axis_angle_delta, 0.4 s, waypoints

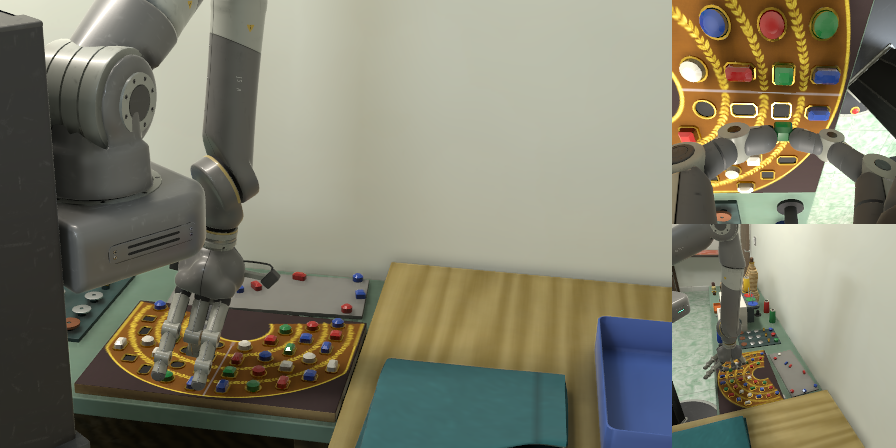R 320 163 63, -12 8 -99, -80 -60 5, 10, tips 0 -19 158, 30 118 162, 0 15 160, -30 118 163. Base. Camera -590 -1088 892, 64 67 -37, 73 -68 2

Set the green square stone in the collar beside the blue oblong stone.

position: 0.0 0.1 -3.0; rotation: -0.70 0.71 0.09 0.1; gripper: 0.8; thumb: 0.0 0.0 -0.1; index: 0.0 0.1 0.0; middle: 0.0 -0.2 -0.1; ring: 0.0 0.0 -0.1
base: 0.0 0.0 0.0
